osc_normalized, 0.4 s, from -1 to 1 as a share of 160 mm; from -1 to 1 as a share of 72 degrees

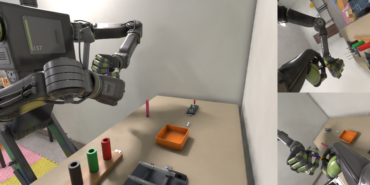R 453 -47 974, -73 64 -22, 68 66 -33, 0, tips 14 37 105, 19 56 108, 6 45 63, -10 43 56, -22 41 51. L 464 -53 1006, 78 -61 -14, 60 80 -10, 0, tips 15 -37 106, 20 -54 108, 6 -45 63, -10 -43 56, -22 -41 51. Base. Camera 786 -435 1087, -47 84 -27, 88 48 -4

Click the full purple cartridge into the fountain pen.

[0.000, 0.000, 0.000, 0.000, 0.000, 0.000, 1.00, -0.009, -0.006, 0.006, 0.000, 0.000, 0.000, 0.000, 0.000, 0.000, 0.000, 0.000, 0.000, 0.000, 0.000, 0.000, 0.000, 0.000, 0.000, 0.000, 0.000, 0.000, 0.60, 0.012, 0.078, 0.007, -0.009, -0.090, -0.007, 0.000, 0.001, 0.041, 0.001, 0.012, 0.034, 0.004, 0.010, 0.029, 0.000, 0.000, 0.000]
